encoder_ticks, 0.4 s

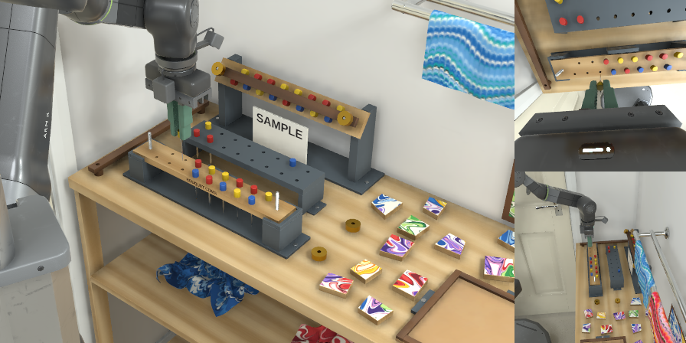R joints 40 44 73 0 63 25, 449 -410 147, 0 0 -100, -90 -43 0, 11. Torso joints 394. Camera -747 37 944, 73 -37 -57, -44 -90 1
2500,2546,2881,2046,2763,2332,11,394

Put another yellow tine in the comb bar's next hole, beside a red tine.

2499,2548,2886,2046,2758,2333,0,394
